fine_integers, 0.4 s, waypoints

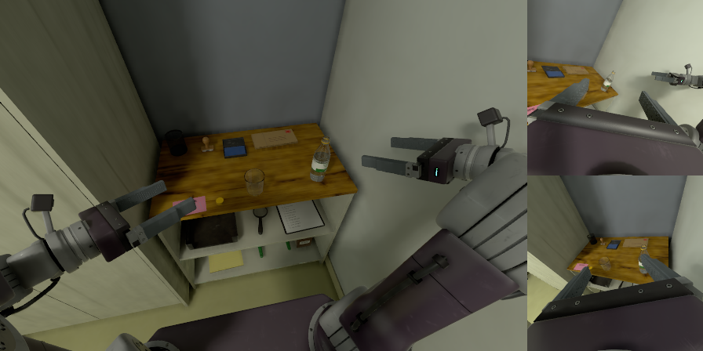R 369 -367 1167, 80 42 -43, 45 -89 -5, 110. L 336 109 1155, 58 -80 -16, -75 -60 29, 110. Camera 19 -16 1517, 68 -13 -72, -19 -98 0
36899,-36681,116695,-23862,-5291,-14804,11000,33601,10925,115463,18508,-6198,13490,11000

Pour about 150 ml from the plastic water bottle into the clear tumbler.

44832,-36601,110946,-25430,-4231,-14434,11000,33591,10896,115487,18494,-6197,13485,11000
